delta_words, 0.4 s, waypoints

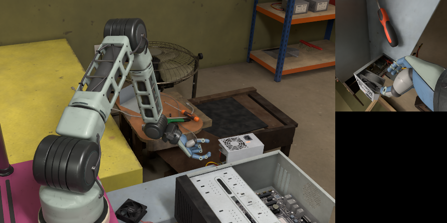R 172 912 1270, 99 -16 -5, 15 97 -19, 41, tips 13 13 104, 20 66 105, 5 66 105, -8 34 56, -18 33 50. Camera 1453, 1 51 86, 100 -2 0

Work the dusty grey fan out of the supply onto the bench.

R right 46 up 1 near 2 tipnear 1 close 1t500500500i500500500m500500500r500501500l500500500
